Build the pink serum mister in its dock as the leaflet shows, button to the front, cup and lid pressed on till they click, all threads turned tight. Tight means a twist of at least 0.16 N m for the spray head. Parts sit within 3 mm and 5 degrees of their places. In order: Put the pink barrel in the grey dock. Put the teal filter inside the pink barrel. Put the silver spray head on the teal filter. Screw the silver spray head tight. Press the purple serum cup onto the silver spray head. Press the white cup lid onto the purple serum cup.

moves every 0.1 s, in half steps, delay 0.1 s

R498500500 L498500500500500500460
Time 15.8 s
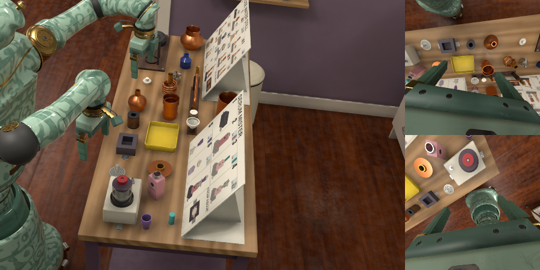C542 R453772531499600500462500407110e422712467 L481765623500600500537500593107e436738674

R487498475 L506512473500488500460
R472498436 L517532428500468500473e565538460
R460498407 L525544393500454500500e581534445
R456500397 L527544383500452500500e580516437
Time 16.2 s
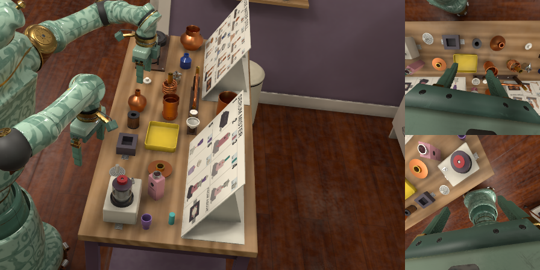C542 R449772521500600500462500407110e417711456 L484771611500600500519500598065e447743667

R456498399 L524546387498452500500e575514431
R453498401 L527546385498452500500
R454500399 L527546385498450500500
R454500399 L527546383500450500500
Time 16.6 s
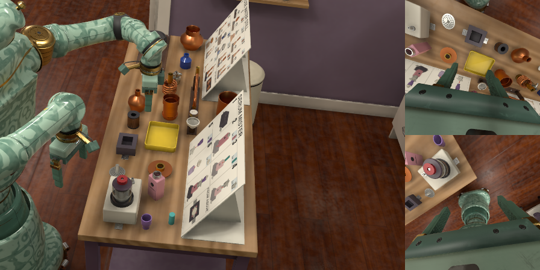C542 R438772498500600501462500407110e402712438 L490781584500600501480499598065e462747651

R464500424 L525548385500450500500
R481500465 L525548385499450498500e545532402
R496500493 L526550387499448498500
L529550386498446500500
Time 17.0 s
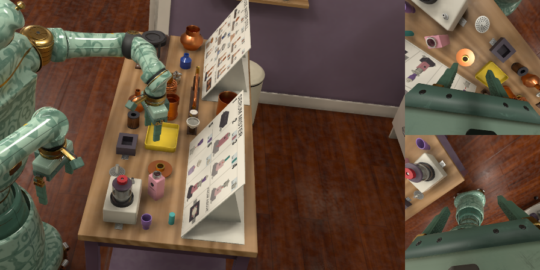C542 R435772491499600500462500407110e394713431 L495790563500600501450499587065e472752630

L527548385498460500500
R498498500 L527546385497480497500
L520536414e503532415
L509518459
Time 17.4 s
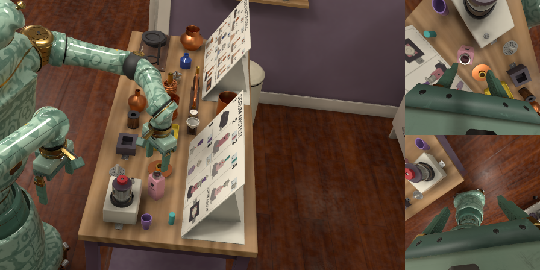C542 R435772490499600500462500407110e394712431 L499799541500600501435499576065e475757609

L502504492
hold
L500500502500500500500
hold
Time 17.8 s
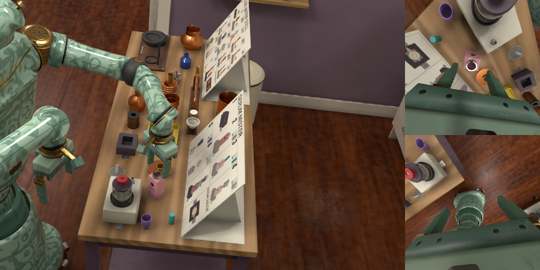C542 R435772490499600500462500407110e394712431 L500800540500600500435500576065e475758608

L500504500500498500500
L500522498500492500500
L503538497500488500500
L502544499500490500500
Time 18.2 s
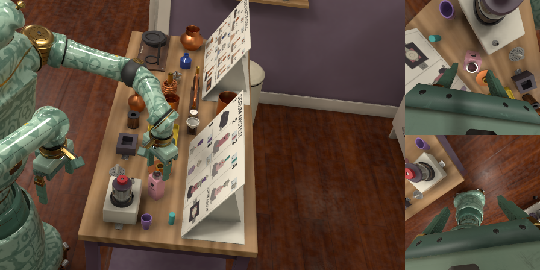C542 R435772490499600500462500407110e394712431 L500804539500600500432500573065e474760607

L500544500
L498542501
L498538501
L500520500
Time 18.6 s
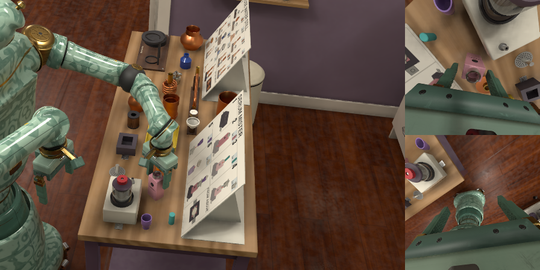C542 R435772490499600500462500407110e394712431 L500814539500600500430499572065e473765607

hold
hold
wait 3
L498498501
hold
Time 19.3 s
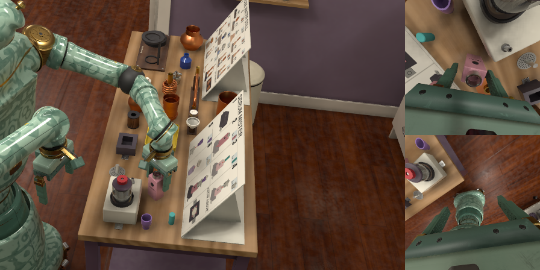C542 R435772490499600500462500407110e394712431 L500814539500600500430500572065e473766607

hold
hold
L498494500
L497492497
hold
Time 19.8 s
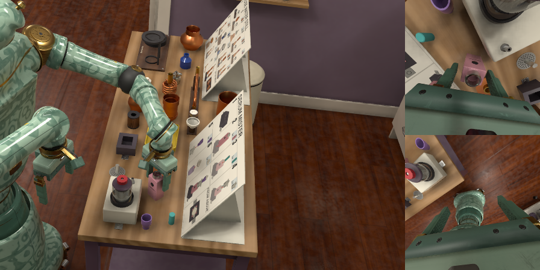C542 R435772490499600500462500407110e394712431 L500813539500600500430500572065e473765607

hold
L498498500
hold
L498498500500500500460
L500500502500500500460
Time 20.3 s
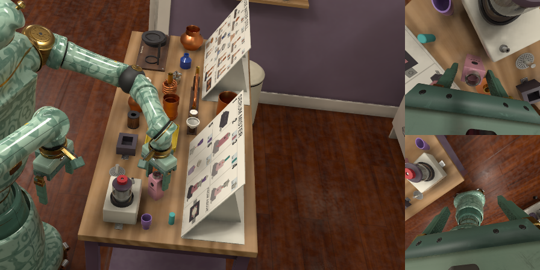C542 R435772490499600500462500407110e394712431 L500812539500600500430500572056e473765607

L500500502500500500460
L500500502500500500490
L500496502500500500490
L498474508500500500490
L495450519498504500500
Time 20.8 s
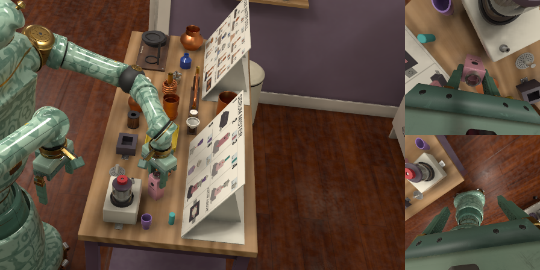C542 R435772490499600500462500407110e394712431 L500812539500600500430500572042e473764608

L482450551498516500500e501480556
L466460585500530500500e490490586
L453470598501542502500
L445472596501548502500
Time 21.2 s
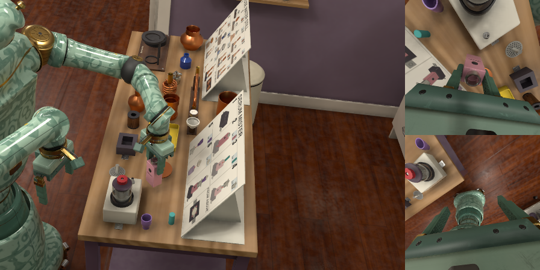C542 R435772490499600500462500407110e394712431 L495803552501600499442501581042e472761624

L439476595501550502500
L441478597501550502500
L442484598501548502500e454490594
L444494598501546502500e446492592
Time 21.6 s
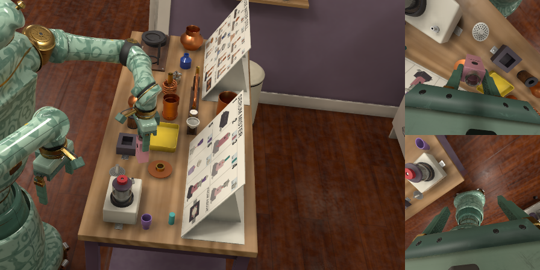C542 R435772490499600500462500407110e394712431 L483799574500600500477500597042e464758644

L442506598501542502500e436492592
L447514588502534500500
L465510555502520500500
L484504523
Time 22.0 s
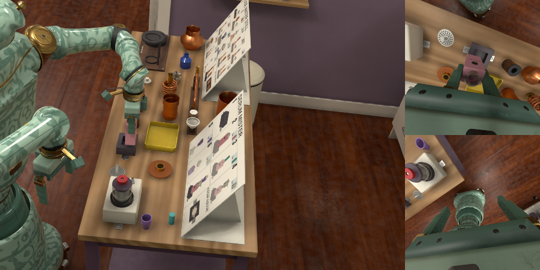C542 R434772491499600500462500407110e394712431 L473801591499600500501500600042e452756660

hold
hold
hold
L498502501500502500500
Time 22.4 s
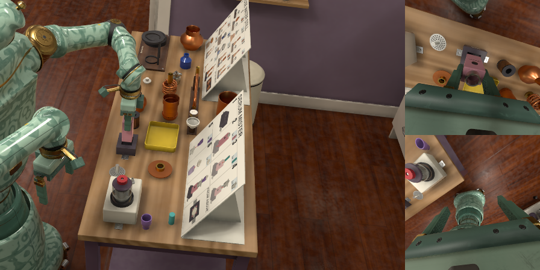C542 R435772490499600500462500407110e394712431 L473801591499600501501499600042e452756660

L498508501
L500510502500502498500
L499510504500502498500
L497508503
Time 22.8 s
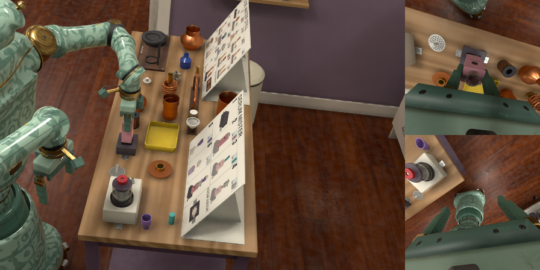C542 R435772490499600500462500407110e394712431 L473803592499600501503499600042e451756661

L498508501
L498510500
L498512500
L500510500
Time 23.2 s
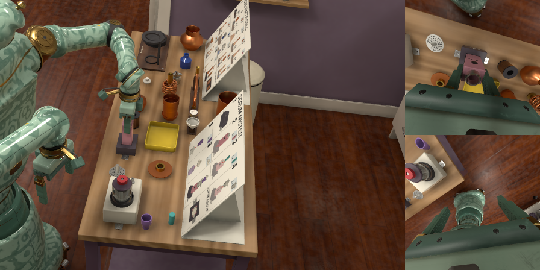C542 R435772490499600500462500407110e394712431 L472806591499600500503500600035e451757661

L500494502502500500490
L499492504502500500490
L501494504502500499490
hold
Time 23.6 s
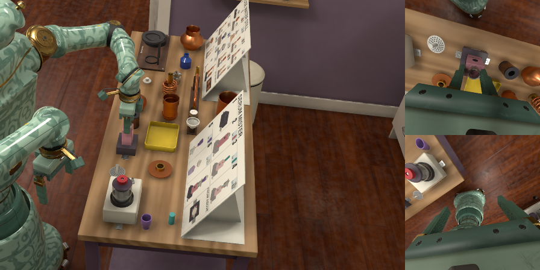C542 R434772490499600500462500407110e394712431 L472805591499600500504500600035e451757661

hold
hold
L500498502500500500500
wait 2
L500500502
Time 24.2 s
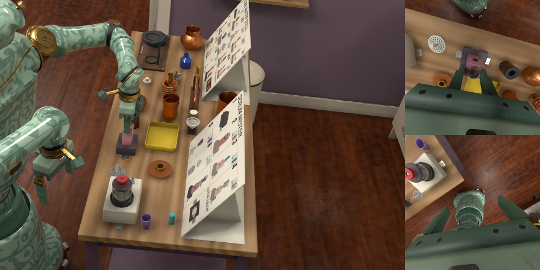C542 R435772490499600500462500407110e394712431 L472805591499600499504501600035e451757661

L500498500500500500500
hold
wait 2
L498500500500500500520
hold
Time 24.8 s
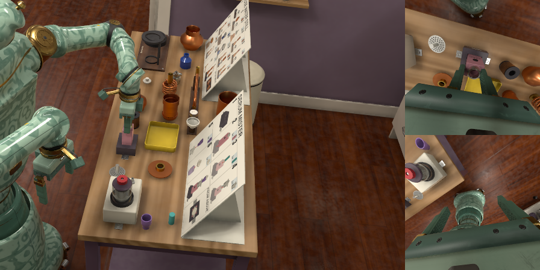C542 R435772490499600500462500407110e394712431 L472805591499600499504501600037e451757661

hold
hold
L500496502
L499474504504498499500
L504450501
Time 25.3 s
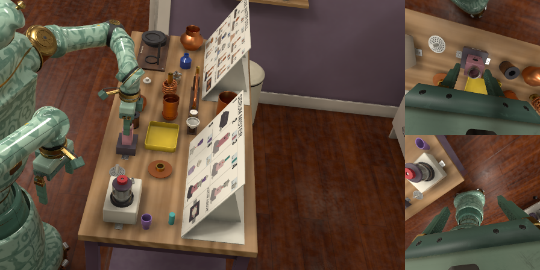C542 R435772491499600500462500407110e394712431 L472801591499600501503499600055e451756661

L525452465503496495500
L550468425500492492500
L563490398500490492500
L562506391500492492500
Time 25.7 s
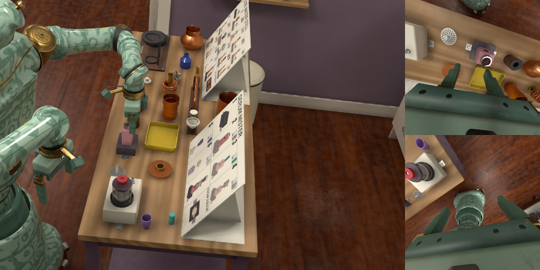C542 R435772490499600500462500407110e394712431 L482796576504600501498499600055e462757648

L558520390500492490500
L556526390500492490500e538536388
L556532390498494491500
L556534390498494491500
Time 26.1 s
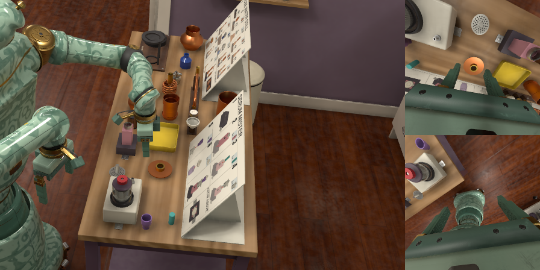C542 R435772490499600500462500407110e394712431 L494801553509600502493499600055e471763624

L556534390500494492500
L554532389500494492500
L554530389498494491500e492524375
L556528390498494489500
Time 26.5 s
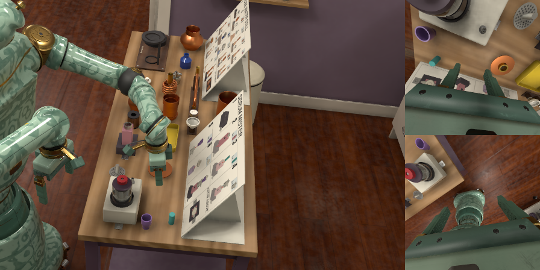C542 R435772490499600500462500407110e394712431 L505807530513599503488498599055e472767599

L554530391498496491500
L551528397498496491500
L535520428
L515508469
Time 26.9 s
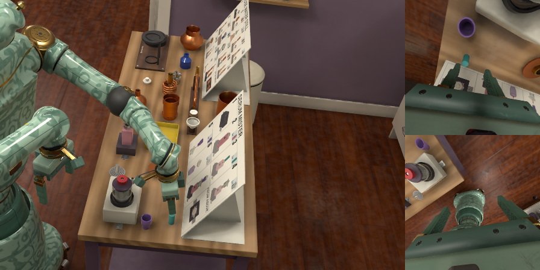C542 R435772490499600500462500407110e394712431 L513812512516599504485498599055e466763573

hold
hold
hold
hold
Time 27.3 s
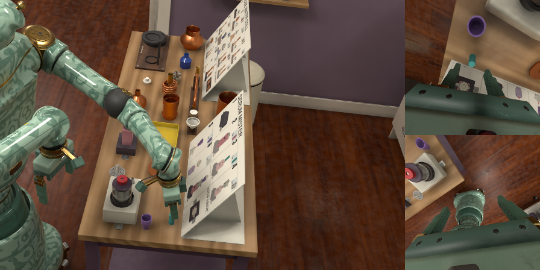C542 R435772490499600500462500407110e394712431 L513812512517598503486499599055e466763573

hold
L500502502
hold
hold
hold
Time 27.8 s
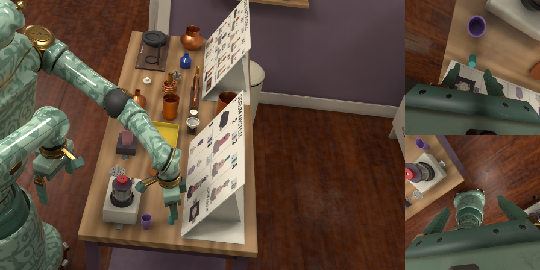C542 R435772490499600500462500407110e394713431 L513813512517598503486499599055e466764573

L498514500500500500483
L497530497498502500500
L499534498
L500528500
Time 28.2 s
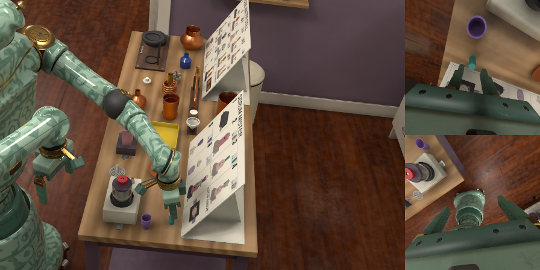C542 R435772490499600500462500407110e394713431 L513817512517598502486500599038e465766573

L500516500
hold
hold
hold
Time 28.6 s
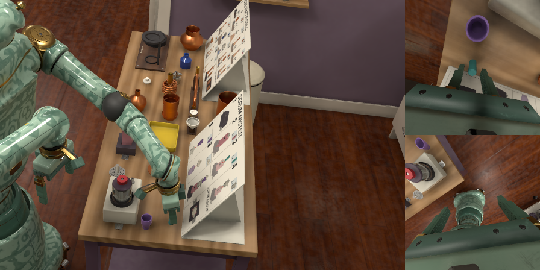C542 R435772490499600500462500407110e394712431 L513820512517598502487500599038e465766573

hold
L500498502500500500463
hold
hold
L498500500
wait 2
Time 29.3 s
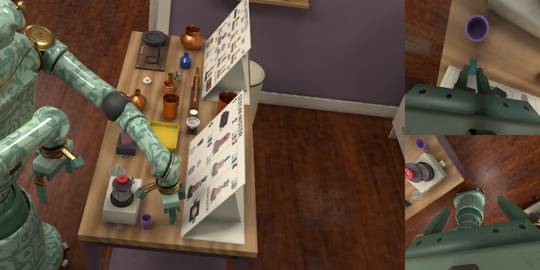C542 R435772490499600500462500407110e394712431 L513820512517598502486500599017e465766573

L498496500
L495474503500506500500
L492450508500516500500
L480444534500536500500
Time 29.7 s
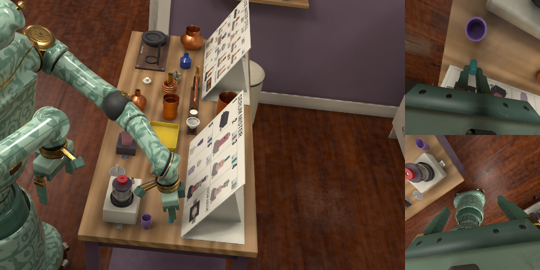C542 R435772490499600500462500407110e394713431 L513815512518598501492500600017e466766575

L467454564500554500500
L457466589500564500500
L450470601501566502500
L445470604503566503500
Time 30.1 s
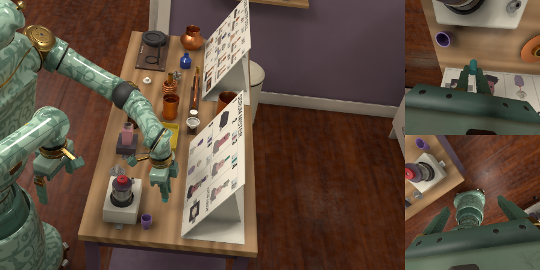C542 R435772490499600500462500407110e394713431 L504806531517598492539500592017e470771599

L445468602503566503500
L446464600501566502500
L446460600501568502500
L446456598501568502500
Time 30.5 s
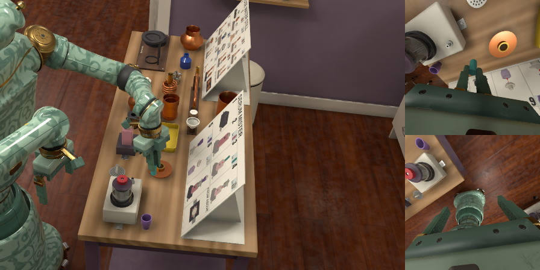C542 R435772490499600500462500407110e394713431 L495800549513598486572500569017e469770623

L444454598501568502500
L444456598501566502500
L444458600501566502500
L443464604501566502500e447474595
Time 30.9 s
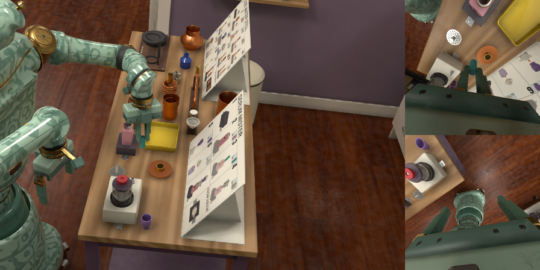C542 R435772490499600500462500407110e394713431 L482790572504598482597500523017e462764645

L444474602502566500500
L447488595502562500500
L454496582501556502500
L472500551501536502500
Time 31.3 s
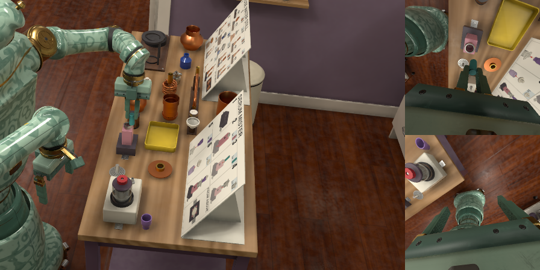C542 R435772491499600500462500407110e394712431 L473788591497598482598500482017e449759662

L487500520
hold
hold
hold
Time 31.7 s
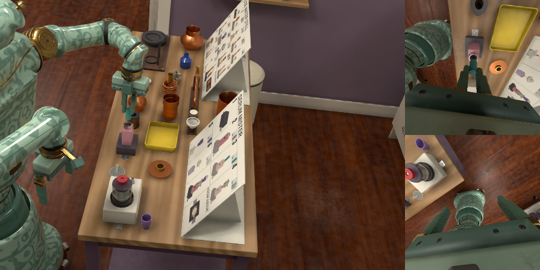C542 R435772490499600500462500407110e394712431 L472788592496598483598500479017e447757664

L500504502
L500508500
L498512500
L498512501502500500500
L498510501
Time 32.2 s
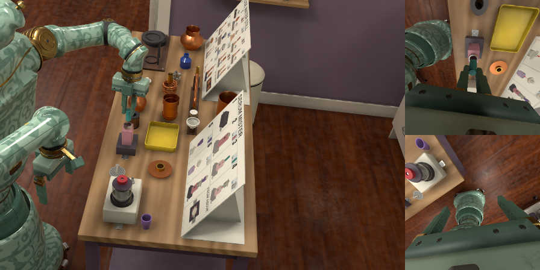C542 R435772490499600500462500407110e394712431 L472790592496598483598501479017e446758664

L500510500e499512498
L500512500e496514499
L500512500
L498510500
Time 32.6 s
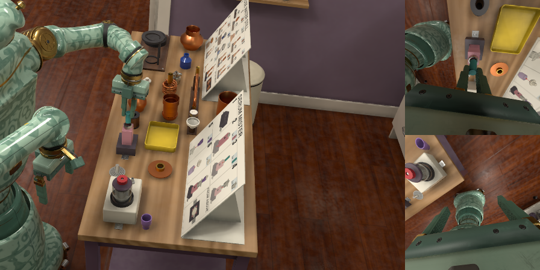C542 R435772490499600500462500407110e394712431 L472793592496599484598501479017e446761664

L498510500
L498510501
L498510501
L500512502
